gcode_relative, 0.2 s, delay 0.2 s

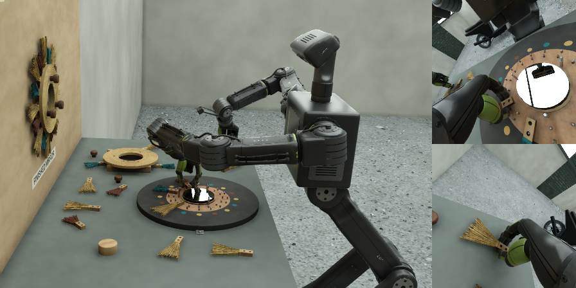R 266 -556 855, 0 0 -100, -36 -93 0, 11, tips 15 34 124, 24 60 125, 6 60 125, -10 40 64, -21 39 58. L 423 -82 873, 0 -1 -100, 92 39 0, 19, tips 14 -30 124, 23 -64 125, 7 -65 125, -10 -42 57, -22 -41 51. Base. Camera 463 1633 1580, -7 -95 -31, -100 5 6

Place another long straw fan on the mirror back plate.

T1 G91 G1 X3.5 Y4.0 Z23.7 A0.1 B0.1 C1.0 S0.0
T1 M100 (thumb) -0.5 -1.6 1.2
T1 M100 (ring) 0.0 -0.1 -1.4
T2 G91 G1 X-2.3 Y5.4 Z23.7 A0.1 B0.1 C0.5 S19.8
T2 M100 (ring) 0.0 3.1 2.7
T2 M100 (little) 0.7 1.0 5.1
